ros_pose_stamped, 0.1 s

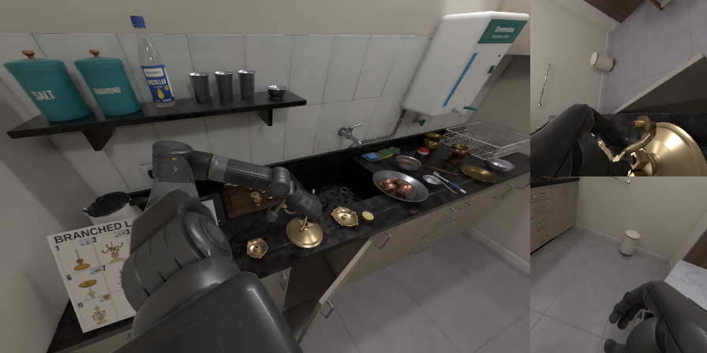R 96 -732 221, 9 32 -94, 96 -27 0, 19, tips 15 30 124, 23 64 125, 7 64 125, -10 40 66, -22 39 59. L 399 346 137, 33 24 -91, -50 86 5, 4, tips 14 -36 123, 21 -54 124, 7 -56 125, -10 -43 55, -22 -42 51. Base. Head 57 38. Camera 35 71 668, 43 66 -61, 84 -54 0
right_pose: {position: {x: 0.0964, y: -0.7323, z: 0.2211}, orientation: {x: -0.787, y: -0.594, z: -0.135, w: 0.101}}
right_gripper: {position: 0.0193}
right_thumb: {thumb_x: 0.0151, thumb_y: 0.0298, thumb_z: 0.1238}
right_index: {index_x: 0.0232, index_y: 0.0641, index_z: 0.1252}
right_middle: {middle_x: 0.0065, middle_y: 0.0641, middle_z: 0.1255}
right_ring: {ring_x: -0.0101, ring_y: 0.0403, ring_z: 0.0658}
right_little: {little_x: -0.0218, little_y: 0.0394, little_z: 0.0594}
left_pose: {position: {x: 0.3989, y: 0.3460, z: 0.1367}, orientation: {x: -0.250, y: 0.945, z: 0.077, w: 0.196}}
left_gripper: {position: 0.0037}
left_thumb: {thumb_x: 0.0143, thumb_y: -0.0362, thumb_z: 0.1234}
left_index: {index_x: 0.0213, index_y: -0.0541, index_z: 0.1244}
left_middle: {middle_x: 0.0070, middle_y: -0.0558, middle_z: 0.1248}
left_ring: {ring_x: -0.0102, ring_y: -0.0426, ring_z: 0.0554}
left_little: {little_x: -0.0220, little_y: -0.0416, little_z: 0.0506}
base: {forward: 0.0000, left: 0.0000, turn_left: 0.000}
head: {pan: 0.998, tilt: 0.663}

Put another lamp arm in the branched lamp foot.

right_pose: {position: {x: 0.0963, y: -0.7323, z: 0.2212}, orientation: {x: -0.787, y: -0.594, z: -0.135, w: 0.101}}
right_thumb: {thumb_x: 0.0152, thumb_y: 0.0298, thumb_z: 0.1238}
right_index: {index_x: 0.0232, index_y: 0.0633, index_z: 0.1253}
right_middle: {middle_x: 0.0063, middle_y: 0.0640, middle_z: 0.1247}
right_ring: {ring_x: -0.0102, ring_y: 0.0403, ring_z: 0.0654}
right_little: {little_x: -0.0216, little_y: 0.0387, little_z: 0.0587}
left_pose: {position: {x: 0.3992, y: 0.3455, z: 0.1348}, orientation: {x: -0.250, y: 0.945, z: 0.077, w: 0.196}}
left_gripper: {position: 0.0000}
left_thumb: {thumb_x: 0.0166, thumb_y: -0.0580, thumb_z: 0.1146}
left_index: {index_x: 0.0199, index_y: -0.0402, index_z: 0.1190}
left_middle: {middle_x: 0.0061, middle_y: -0.0479, middle_z: 0.1209}
left_ring: {ring_x: -0.0103, ring_y: -0.0429, ring_z: 0.0552}
left_little: {little_x: -0.0217, little_y: -0.0416, little_z: 0.0505}
